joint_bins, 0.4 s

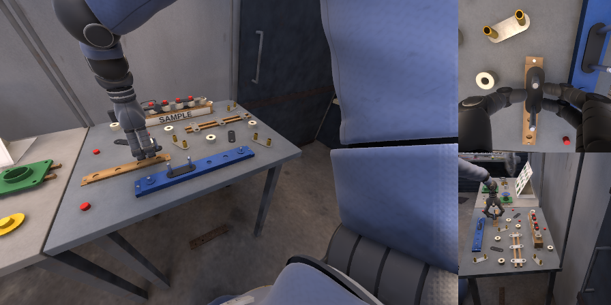R joints 142 13 -123 116 -51 37 10, 616 39 56, 0 1 -100, -100 -3 0, 24, tips 0 -24 159, 15 22 160, -15 22 160. Torso joints 409. Base. Camera 132 -39 384, 69 -33 -64, -43 -90 0

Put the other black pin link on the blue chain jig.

146 156 127 153 120 134 121 15 128 128 128 128 128 128 128 128 128 128 128 128 128
